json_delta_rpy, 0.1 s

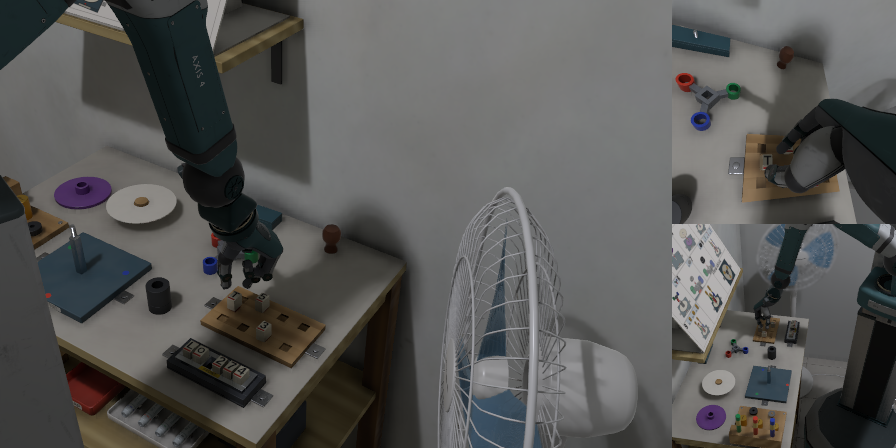R 200 -459 68, 23 27 -93, -17 -93 -32, 9, tips 15 30 124, 15 64 125, 7 44 74. Camera -525 -35 785, 62 -52 -59, -62 -79 4

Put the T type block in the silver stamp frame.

{"arm": {"position": {"x": 1.2, "y": 0.8, "z": -1.1}, "rotation": {"roll": -4.1, "pitch": 2.4, "yaw": 6.8}, "grip": 0.09}}
